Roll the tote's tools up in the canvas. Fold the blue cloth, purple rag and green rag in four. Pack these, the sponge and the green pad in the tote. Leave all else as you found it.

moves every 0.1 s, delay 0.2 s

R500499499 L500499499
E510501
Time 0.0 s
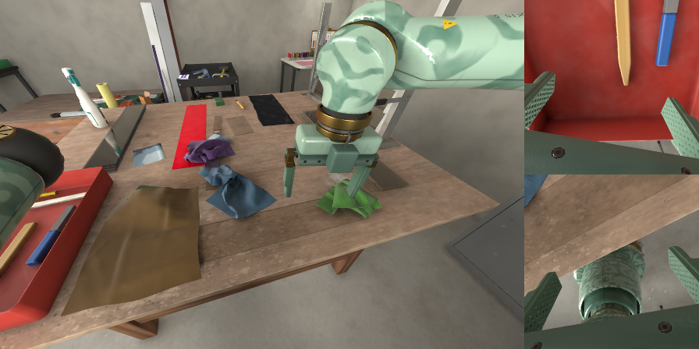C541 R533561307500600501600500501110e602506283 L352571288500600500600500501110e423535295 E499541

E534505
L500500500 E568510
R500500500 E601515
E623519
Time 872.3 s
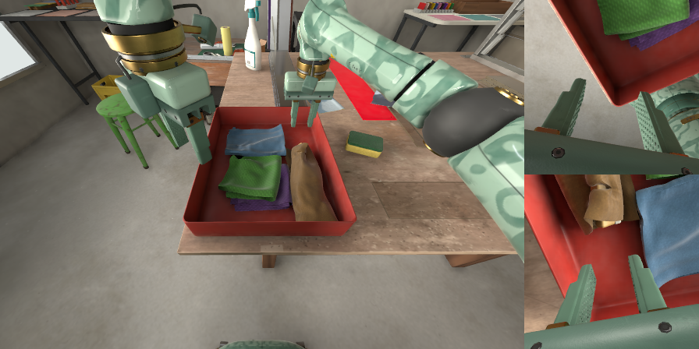C550 R534571356500600500400500500035e575533299 L477549303500600500577500436052e409500281 E500550

R502492500
hold
hold
hold
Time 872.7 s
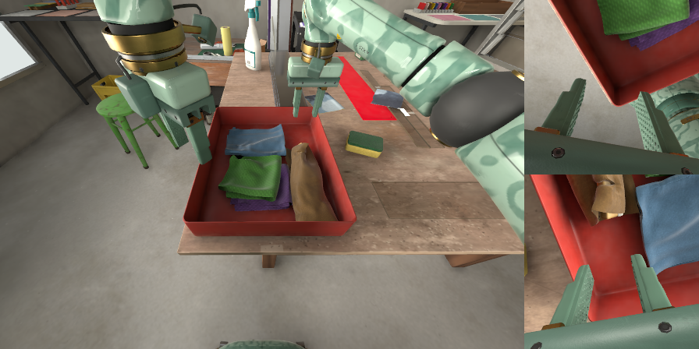C550 R535564356500600500400500500040e575529299 L477549303500600500577500436052e409500281 E500550

R505499499500497500504
R510499498500493500511
R517499498500488500500
R521500498500484500508
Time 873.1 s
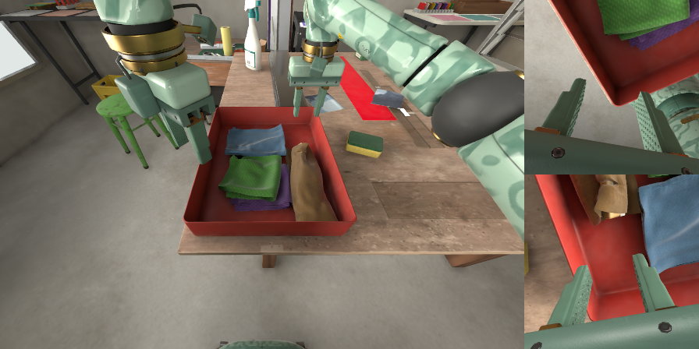C550 R537564356500600500400500496051e577530299 L477549303500600500577500436052e409500281 E500550

R523499497500482500500
R524499497500482500507
R524499497500482500500
R524500497500482500507
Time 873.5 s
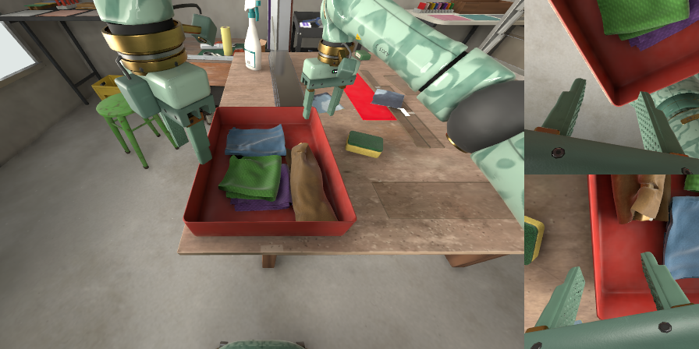C550 R545564355500600500403500474066e582531298 L477549303500600500577500436052e409500281 E500550

R524500497500482500500
R524500497500483500508e517502497
R524499498500483500500e517500495
R523500498500482500505e516500495
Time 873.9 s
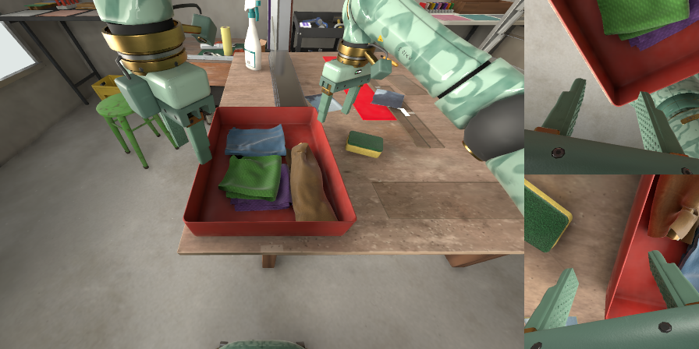C550 R555564354500600500413500450081e589534296 L477549303500600500577500436052e409500281 E500550

R524501497500482500500e516500494
R526503496499483500500e517501493
R528505497500483500500e517505493
R528508498500482500500
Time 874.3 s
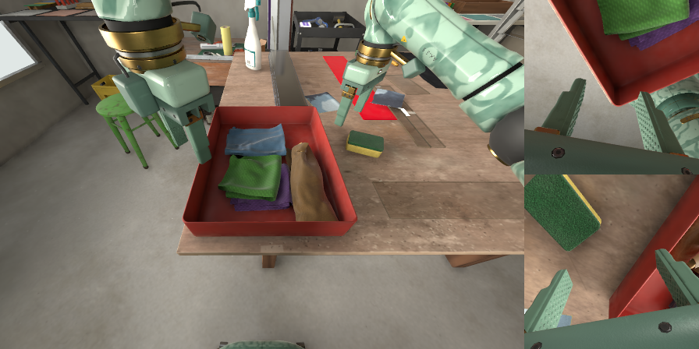C550 R565564353500600500429500430086e597534294 L477548302500600500577500436052e409500281 E500550

R528509497500482500500
R527510497500483500503
R524513498500486499500
R519516498500489499500
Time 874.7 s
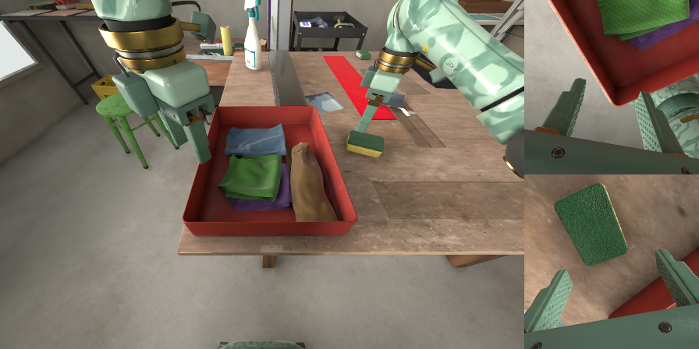C550 R578568352500600500451500413088e605539290 L477548302500600500577500436052e409500281 E500550

R510517498
R503515499500498500500
R500509500
hold
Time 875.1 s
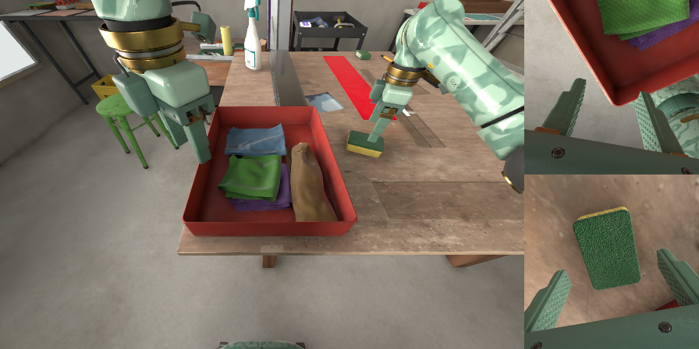C550 R583575352500600500460500408089e607543288 L477548302500600500577500436052e408500281 E500550

hold
hold
R500502500500500500496
R500506501500500500492
R500511501
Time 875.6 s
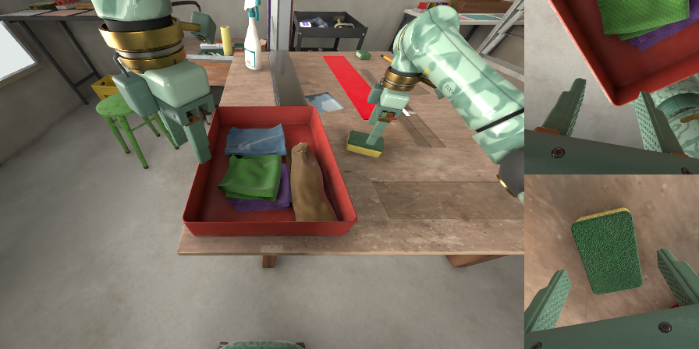C550 R583576352500600500461500408089e607545288 L477548302500600500577500436052e409500281 E500550

R501513501
R501515501
R500515500500501500497
R499512499
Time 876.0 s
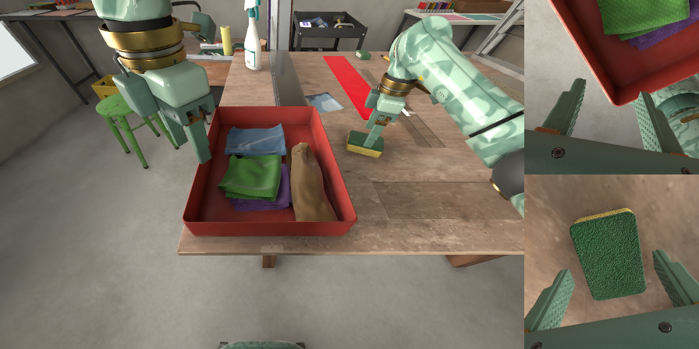C550 R583580353500600500461500408081e606548288 L477548302500600500577500436052e409500281 E500550

R500508499
R500504499
hold
hold
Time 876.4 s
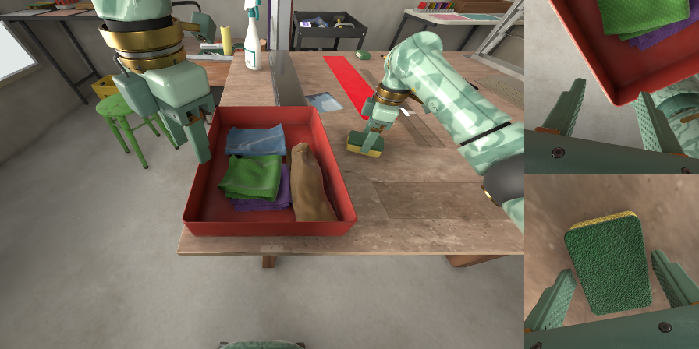C550 R583586353500600500460500408078e606552287 L477548302500600500577500436052e409500281 E500550

R500499500500500500497
R500499500500500500497
R500499500500500500497
hold
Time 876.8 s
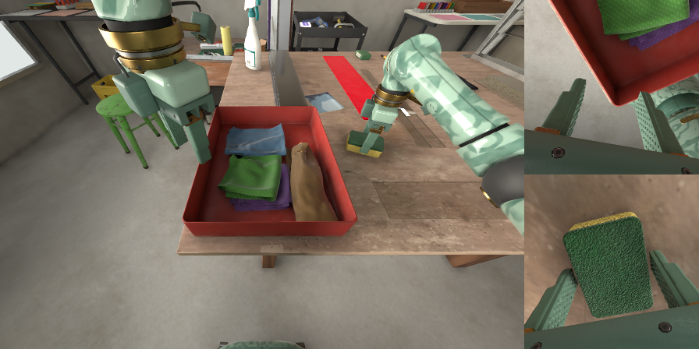C550 R583586353500600500460500408075e606552287 L477548302500600500577500436052e409500281 E500550

R500499499500500500497
hold
R500500499501500500497
hold
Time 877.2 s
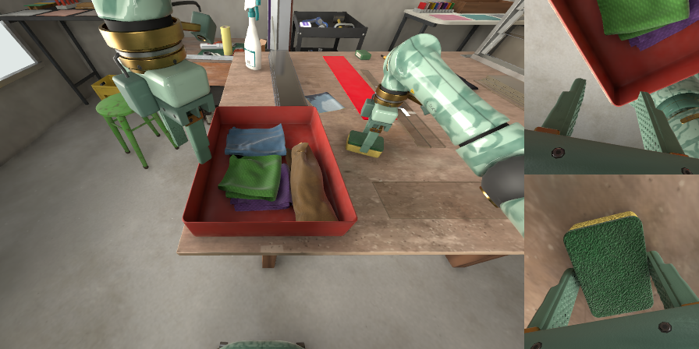C550 R583586353500600500460500408069e605552287 L477548302500600500577500436052e409500281 E500550

R500499499500500500497
hold
R500499500500500500497
hold
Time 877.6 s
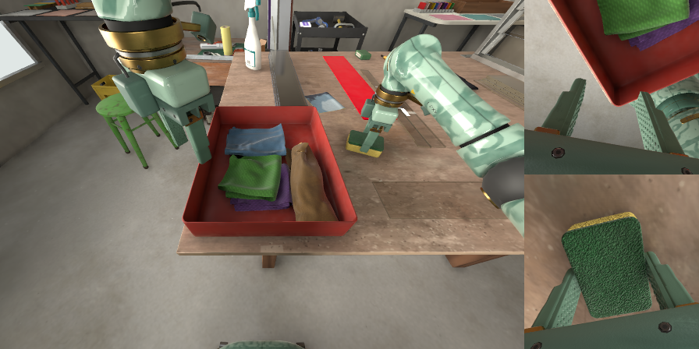C550 R583586353500600500460500408063e606552287 L477548302500600500577500436052e409500281 E500550

R500499499500500500497
hold
R500499499500500500497
hold
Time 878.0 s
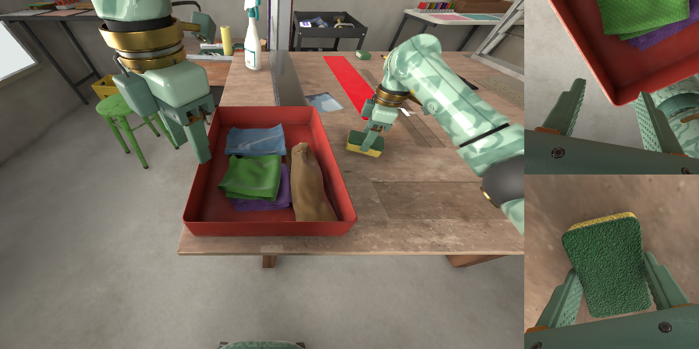C550 R583586353500600500460500408058e606552287 L477548302500600500577500436052e409500281 E500550

R500500500500500500497
hold
R500500499500500500497
hold
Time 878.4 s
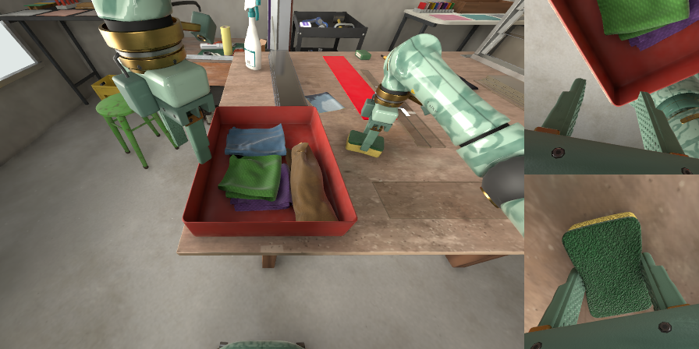C550 R583586353500600500460500408055e606552287 L477548302500600500577500436052e409500281 E500550

R500499499500500500497
hold
R500500500500500500497
hold
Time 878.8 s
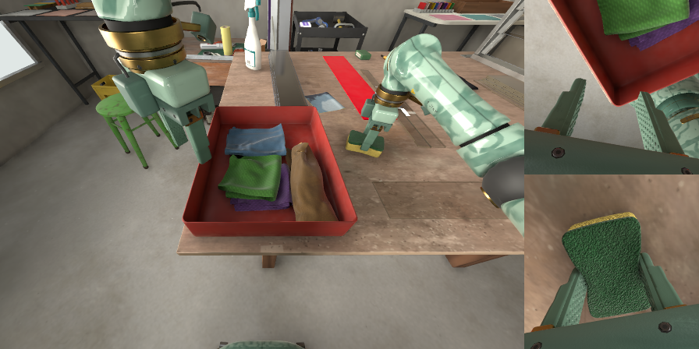C550 R583586353500600500460500408051e606552287 L477548302500600500577500436052e409500281 E500550

R500500499500500500497
hold
R500500500500500500497
hold
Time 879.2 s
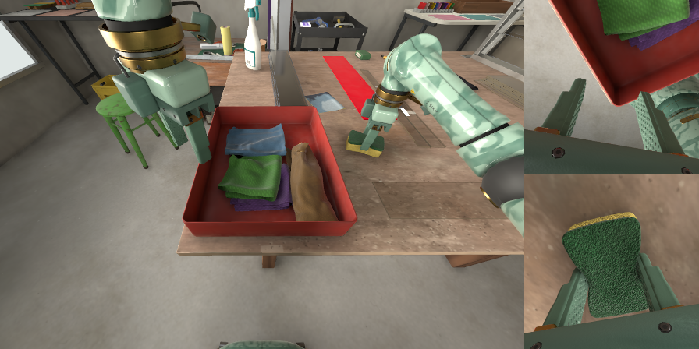C550 R583586353500600500460500408049e606552287 L477548302500600500577500436052e409500281 E500550

R500499499500500500497
R500499499
R500500500500500500497
hold
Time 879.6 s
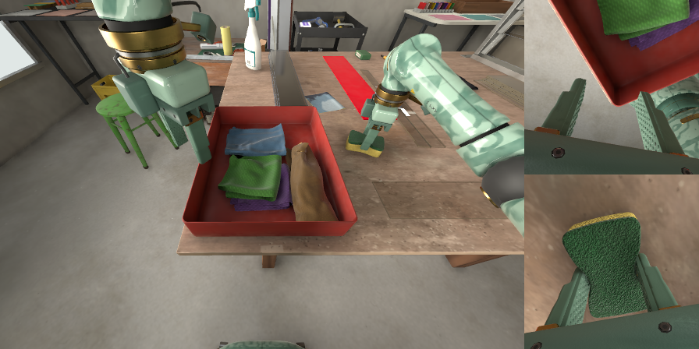C550 R583586353500600500460500408046e606552287 L477548302500600500577500436052e409500281 E500550

R500500499500500500497
hold
R500500499501500500497
hold
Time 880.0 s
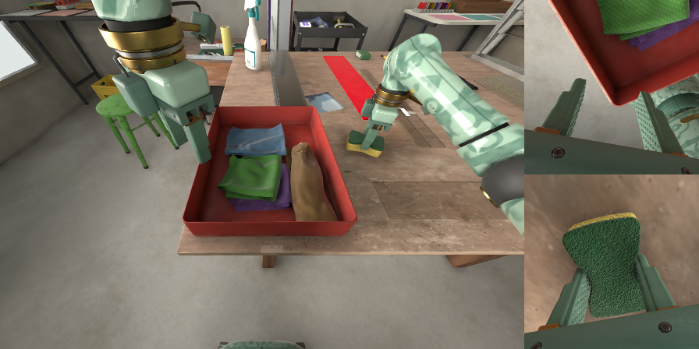C550 R583586353500600500460500408044e606552287 L477548302500600500577500436052e409500281 E500550

R500500500500500500497
R500500500499500500497
R500500499500499500497
R500500499500500500497
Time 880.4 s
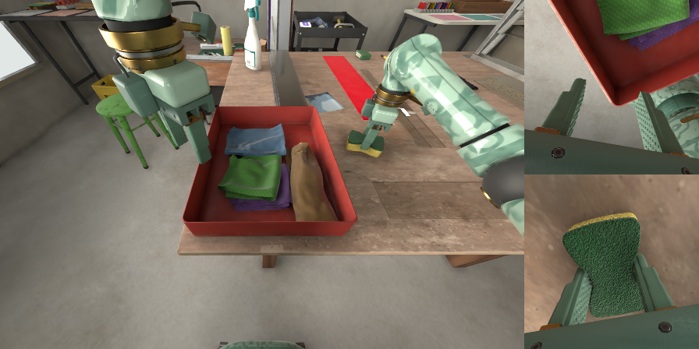C550 R583586353500600500460500408042e606552287 L477548302500600500577500436052e409500281 E500550

R500500499500500500497
R500500500500500500497
R500500500500500500497
R500500500500500500497
R500499499500500500497
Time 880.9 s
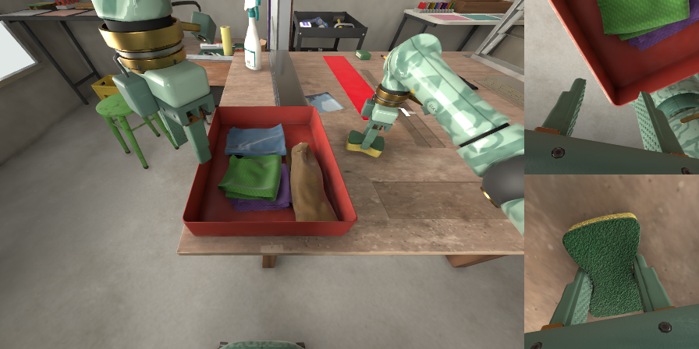C550 R583586353500600500460500408041e606552287 L477548302500600500577500436052e409500281 E500550

R499494499500501500497
R499487500500502500497
R499478501500504500497
R499471501500505500497
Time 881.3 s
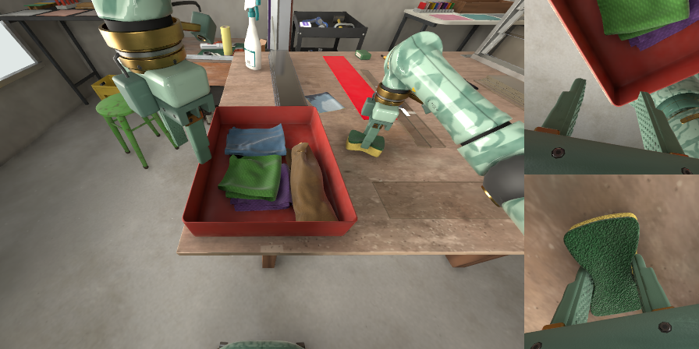C550 R583584353500600500459500409038e606550287 L477548302500600500577500436052e409500281 E500550

R497468501500505500497
R496469501500506500497
R492474502500508500497
R488479503500511500497
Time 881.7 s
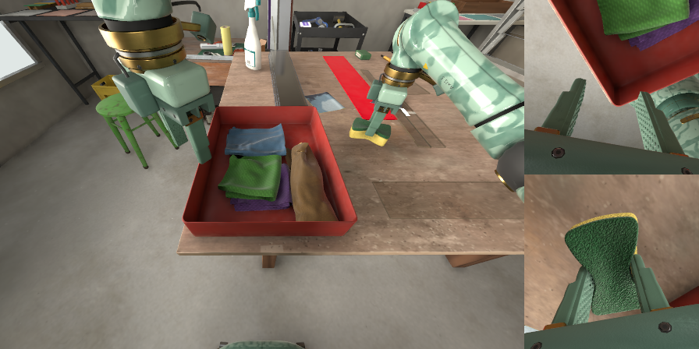C550 R582573354500600500453500412037e605544289 L477548302500600500577500436052e409500281 E500550

R484485504500514500497
R482489504501516500497
R480493504501517500497
R479494505500517500497
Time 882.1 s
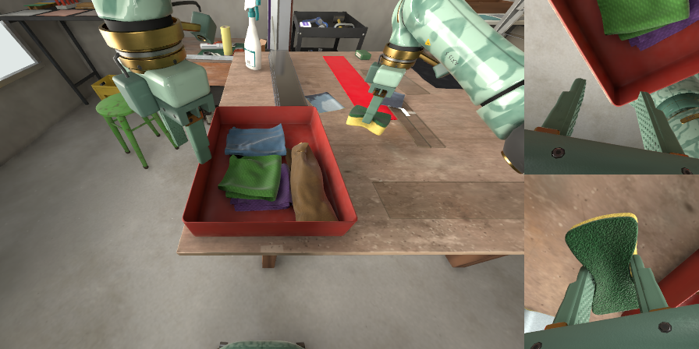C550 R577566355500600500439500421036e602536291 L477548302500600500577500436052e409500281 E500550

R478494505500517500497
R478495505500517500497
R479495505501517500497
R479495505501516500497
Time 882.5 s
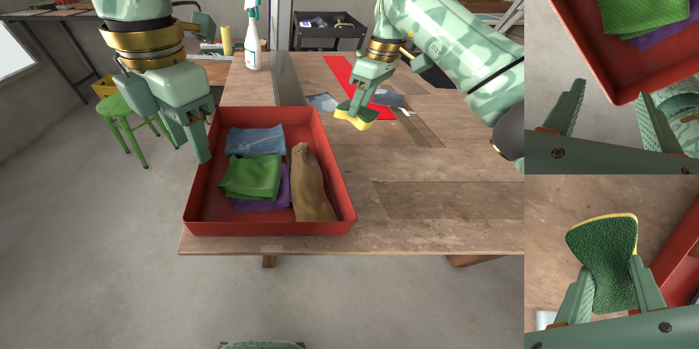C550 R568563357500600500421500439035e596532294 L477548302500600500577500436052e409500281 E500550

R476496506501516500497
R474497507500515500497
R472499507500515500497
R471499507500515500497
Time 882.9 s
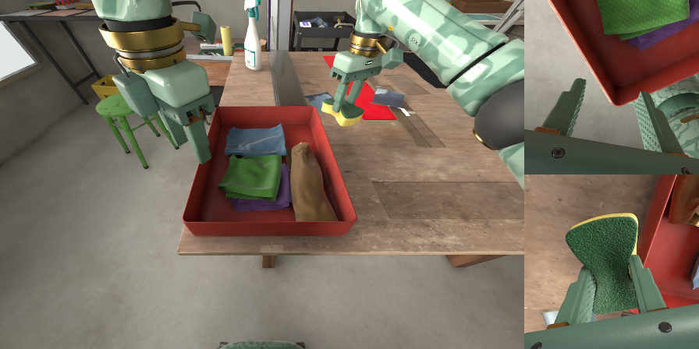C550 R559562360500600500409500459034e588529296 L477548302500600500577500436052e409500281 E500550

R470500507501515500497
R470501508501514500497
R470501508501515500497
R472502507500515500497
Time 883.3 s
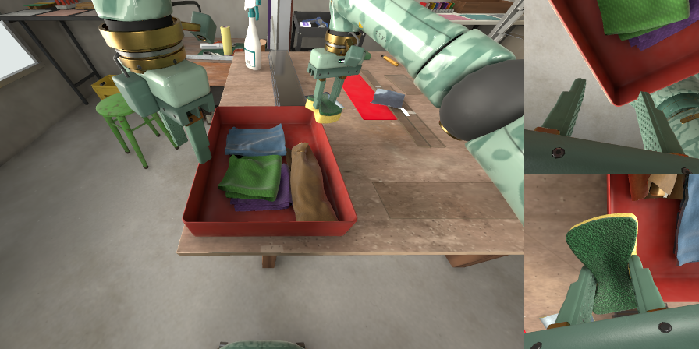C550 R547562363500600500402500480033e576526299 L477548302500600500577500436052e409500281 E500550

R477508506501512500497
R482515504501507500497
R491517503501503500497
R496515501500501500497
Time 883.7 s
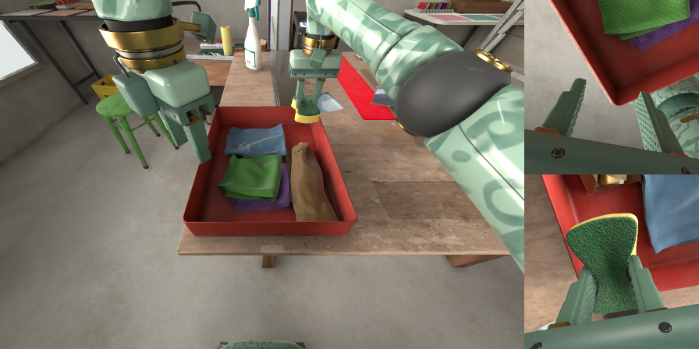C550 R535566366500600500400500499033e557525299 L477548302500600500577500436052e409500281 E500550

R500508500500500500497
R500503499500500500497
R501499499501500500497
R500499499500500500497
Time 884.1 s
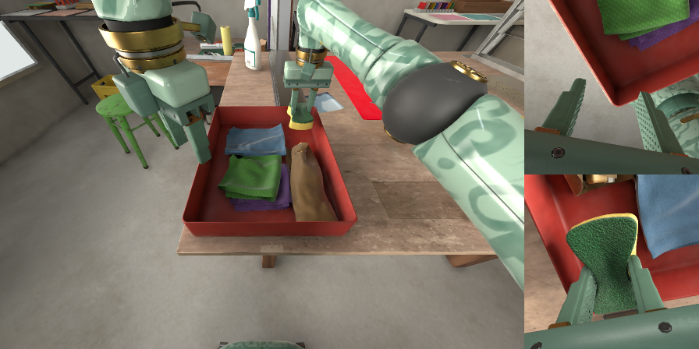C550 R534570367500600500400500500032e557527299 L477548302500600500577500436052e409500281 E500550

R500499500500500500497
R499499500500500500497
R500499499500500500497
R501500499500500500497
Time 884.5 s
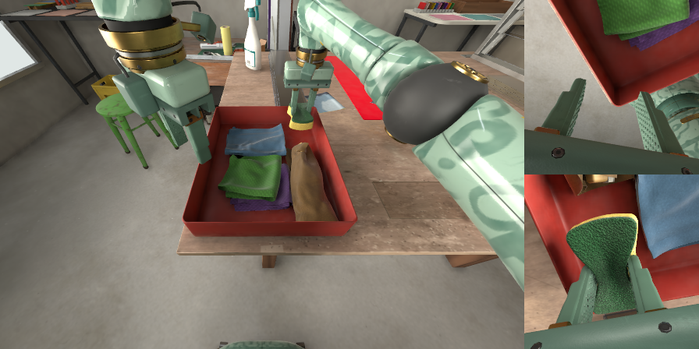C550 R534570367500600500400500500032e557527299 L477548302500600500577500436052e409500281 E500550

R501502499500500500497
R500504499500500500497
R500507498500500500497
R501510498500500500497
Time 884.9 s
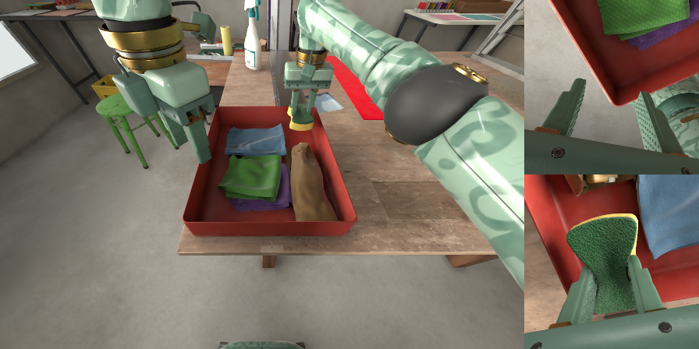C550 R534571367500600500400500500032e557527299 L477548302500600500577500436052e409500281 E500550

R501511498500500500497
R500511497500500500497
R501511497500500500497
R501511497500500500497
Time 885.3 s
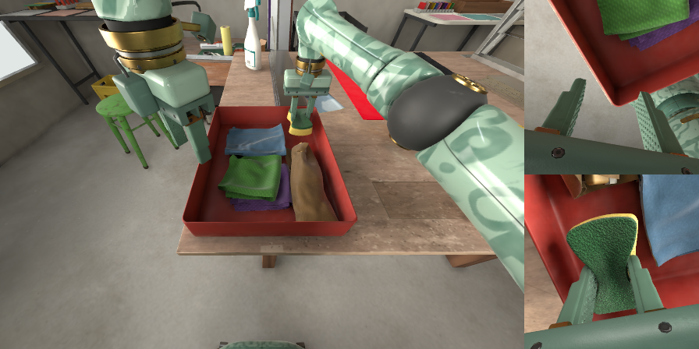C550 R535576366500600500400500500031e561531299 L477548302500600500577500436052e409500281 E500550

R501511498500500500497
R501511499500500500497
R500511499500500501497
R499511499500500501497
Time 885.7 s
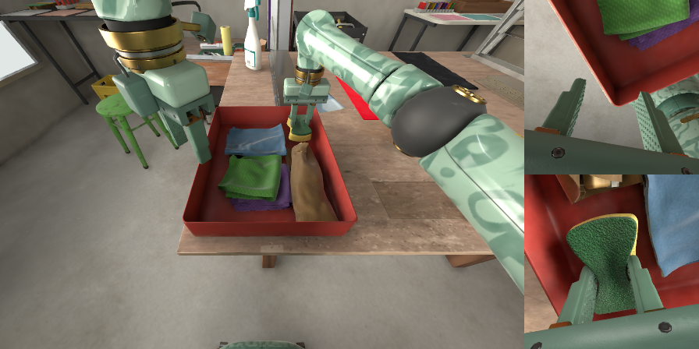C550 R535581365500600500400500500031e564535300 L477548302500600500577500436052e409500281 E500550

R500508499500500500497
R500506499500500500497
R500504499
hold
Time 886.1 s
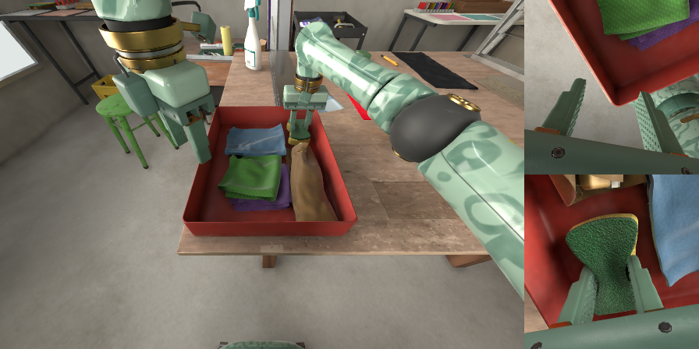C550 R535584365500600500400500500031e565537300 L477548302500600500577500436052e409500281 E500550

hold
hold
R500499500
hold
hold
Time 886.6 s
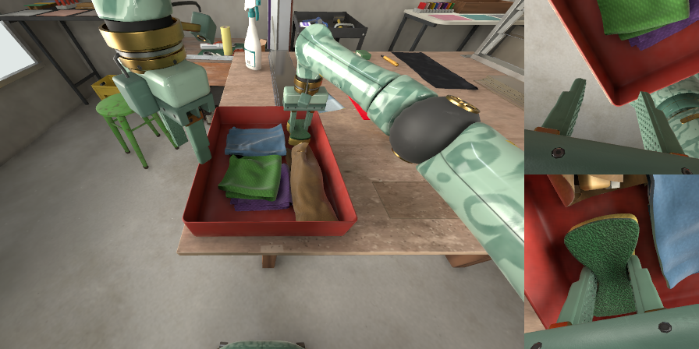C550 R535585365499600500400499500031e565537300 L477548302500600500577500436052e409500281 E500550

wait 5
R500499500
R500500500500500500510
R500502499501500499500
R500502499501500499511
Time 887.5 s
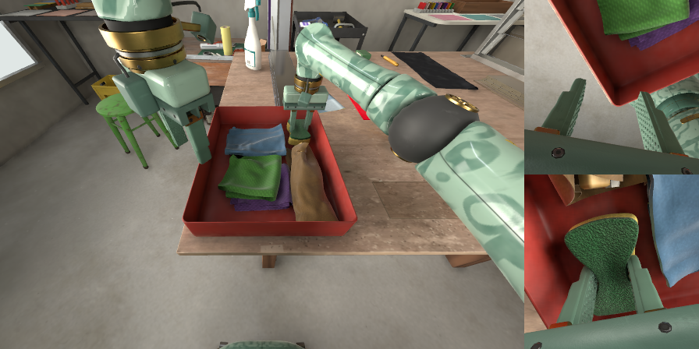C550 R535584366499600500400499500033e564537300 L477548302500600500577500436052e409500281 E500550

hold
hold
hold
R501499499500500500509
hold
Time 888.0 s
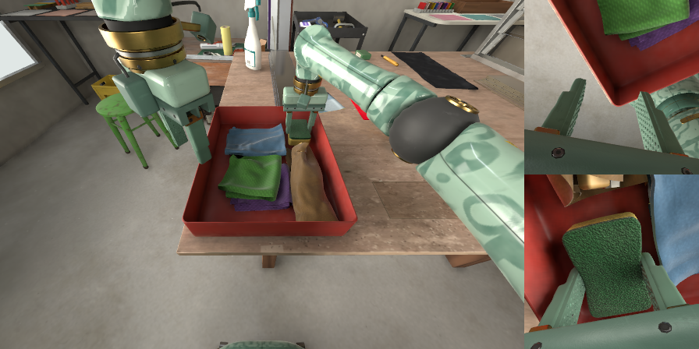C550 R535585365500600500400500500054e565537300 L477548302500600500577500436052e409500281 E500550

hold
hold
R500500500500500500505
hold
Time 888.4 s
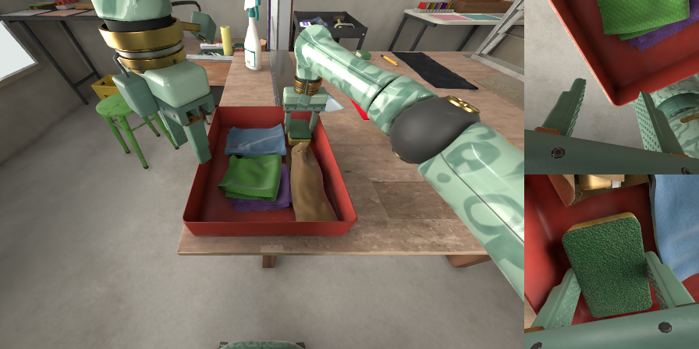C550 R535585365500600500400500500064e565537300 L477548302500600500577500436052e409500281 E500550

R499495499
R500488499
R500478499
R500470499
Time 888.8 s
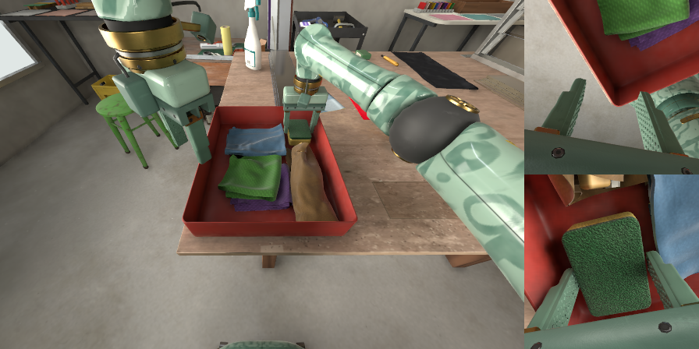C550 R535584365500600500400500500069e565537300 L477548302500600500577500436052e409500281 E500550

R500465499
R501464497
R503467492500503500500
R507472485500509500500
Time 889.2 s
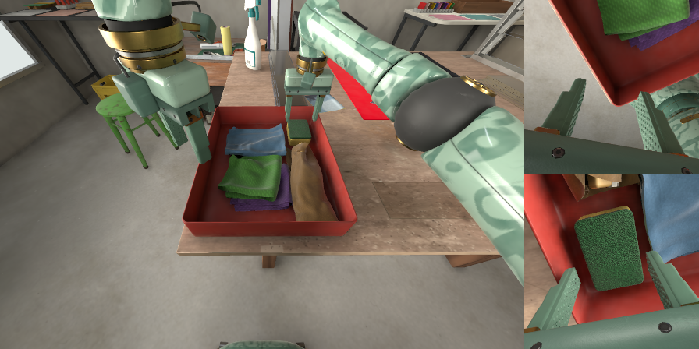C550 R535572365500600500400500500069e563531300 L477548302500600500577500436052e409500281 E500550

R511478478500514500500
R514483473500517500500
R515487469499518500500
R515488467499518500500
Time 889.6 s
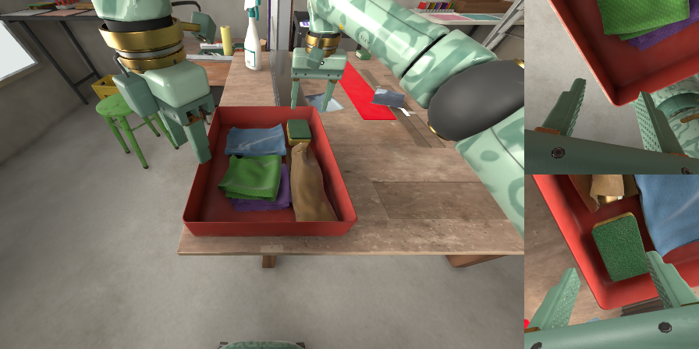C550 R539560357500600501402500517069e577526298 L477548302500600500577500436052e409500281 E500550

R515489467499518500500
R516489467499518500500
R515490469498519500500
R513491471498519500500
